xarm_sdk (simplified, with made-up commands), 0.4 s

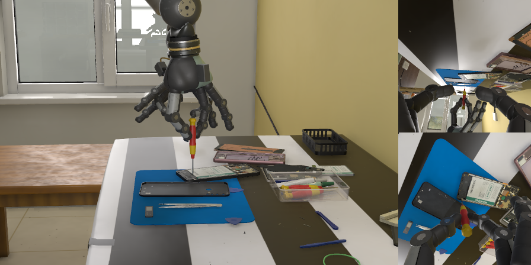R 357 33 804, 9 2 -100, 78 62 9, 5, tips 0 -12 144, 23 78 145, 0 11 146, -23 78 145. L 348 263 786, 0 -71 -70, 100 0 0, 29, tips 0 25 129, 23 -102 129, 0 -22 131, -23 -103 129. Base. Camera 307 -1061 1051, 6 97 -22, 100 -6 0
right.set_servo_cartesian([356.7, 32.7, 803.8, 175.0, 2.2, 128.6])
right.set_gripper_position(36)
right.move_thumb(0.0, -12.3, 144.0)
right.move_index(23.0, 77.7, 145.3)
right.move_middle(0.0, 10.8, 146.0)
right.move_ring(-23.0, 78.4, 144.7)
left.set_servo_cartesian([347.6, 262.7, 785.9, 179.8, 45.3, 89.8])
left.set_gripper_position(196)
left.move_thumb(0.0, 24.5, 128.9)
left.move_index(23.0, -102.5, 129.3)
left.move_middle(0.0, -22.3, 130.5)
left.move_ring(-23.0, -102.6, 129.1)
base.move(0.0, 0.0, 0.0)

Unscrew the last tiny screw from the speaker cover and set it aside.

right.set_servo_cartesian([357.8, 33.8, 796.5, 175.0, 2.2, 128.7])
right.set_gripper_position(0)
right.move_thumb(0.0, 6.3, 134.9)
right.move_index(23.0, 77.7, 144.5)
right.move_middle(0.0, -18.6, 129.6)
right.move_ring(-23.0, 78.1, 144.8)
left.set_servo_cartesian([347.5, 262.9, 785.6, 179.8, 45.2, 89.8])
left.set_gripper_position(197)
left.move_thumb(0.0, 25.2, 128.9)
left.move_index(23.0, -102.1, 129.5)
left.move_middle(0.0, -22.2, 130.5)
left.move_ring(-23.0, -102.0, 129.6)
